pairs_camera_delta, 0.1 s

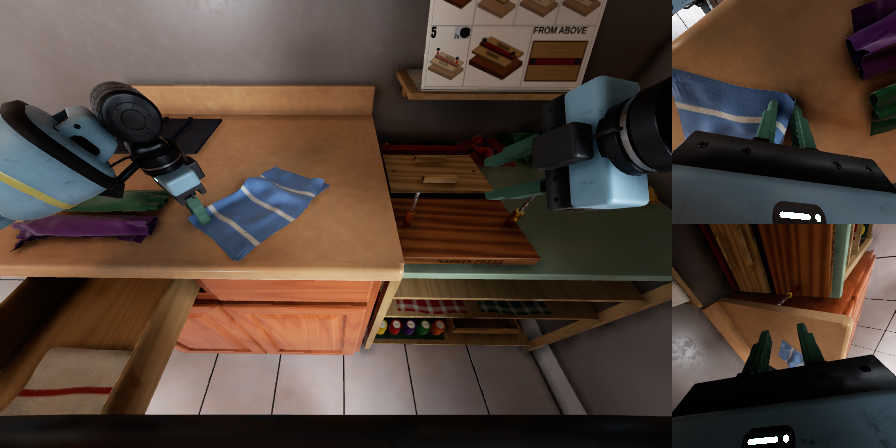R 223 -64 308, -20 6 98, -1 100 -7, 37. L -287 -20 475, 5 67 74, -77 -44 45, 19. Base. Head 0 49. Camera 1256, 0 -66 -75

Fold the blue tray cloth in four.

R: position x=+0 y=+0 z=+1 | L: position x=-1 y=+1 z=+3 grip=-8 | head pan=+0.1 tilt=+0.0
